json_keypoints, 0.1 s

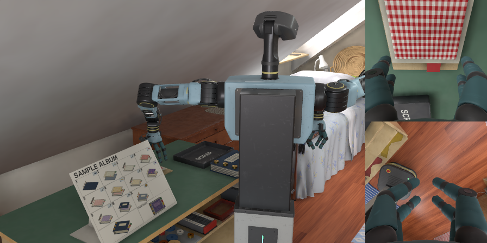R 469 -211 142, 0 0 -100, 42 -91 0, 20, tips 19 -18 131, 19 18 131, -19 18 131, -19 -18 131. L 367 579 74, 0 1 -100, 50 86 1, 112, tips 19 66 131, 19 -66 131, -19 -66 131, -19 66 131. Base. Camera -1497 -49 850, 93 23 -29, 24 -97 -3
{"right": {"points": [469.1, -211.2, 262.4, 460.8, -192.9, 142.4, 477.6, -229.3, 142.4], "thumb": [18.6, -18.1, 130.8], "index": [18.6, 18.2, 130.9], "middle": [-18.6, 18.3, 130.9], "ring": [-18.6, -18.3, 130.9]}, "left": {"points": [367.6, 577.8, 193.8, 400.4, 635.7, 74.1, 334.1, 521.9, 73.4], "thumb": [18.6, 66.1, 131.0], "index": [18.6, -66.4, 131.1], "middle": [-18.6, -65.7, 130.9], "ring": [-18.6, 66.3, 131.0]}, "base": [0.0, 0.0, 0.000]}

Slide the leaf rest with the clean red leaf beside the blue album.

{"right": {"points": [469.0, -211.0, 262.5, 460.6, -192.7, 142.6, 477.4, -229.2, 142.5], "thumb": [18.6, -18.4, 130.3], "index": [18.6, 18.4, 130.5], "middle": [-18.6, 18.4, 130.5], "ring": [-18.6, -18.4, 130.5]}, "left": {"points": [318.8, 606.8, 195.1, 349.7, 665.2, 75.2, 283.4, 551.4, 75.1], "thumb": [18.6, 65.3, 130.7], "index": [18.6, -66.0, 130.6], "middle": [-18.6, -65.5, 131.7], "ring": [-18.6, 65.7, 131.8]}, "base": [0.1, 0.0, 0.000]}
